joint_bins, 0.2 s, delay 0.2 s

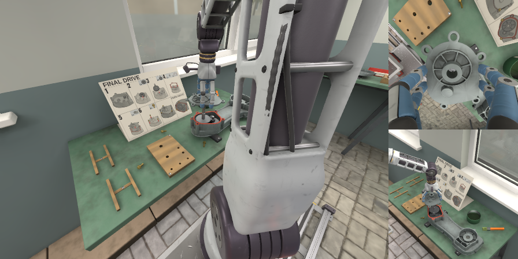R joints 33 9 108 1 63 2, 693 -243 216, 0 1 -100, 82 -57 -1, 94, tips 19 -56 147, 18 54 147, -18 59 148, -18 -62 148. Torso joints 328. Base. Head -39 40. Camera 303 136 490, 59 -48 -64, -63 -77 0

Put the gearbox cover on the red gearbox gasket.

129 129 129 128 126 127 161 128 128 128 128 128 128 128 128 128 128 128 128 128 128 128 128 128 128
